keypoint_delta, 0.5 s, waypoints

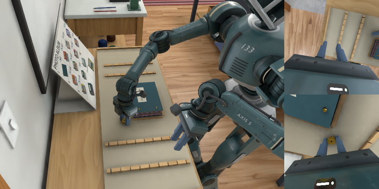R -33 862 716, -1 100 1, 65 2 -76, 27. L 143 649 457, -35 92 -18, -16 13 98, 30. Base. Camera 884, 4 70 72, 100 -5 0

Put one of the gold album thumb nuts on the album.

R500484500518500480484500520 B500500500
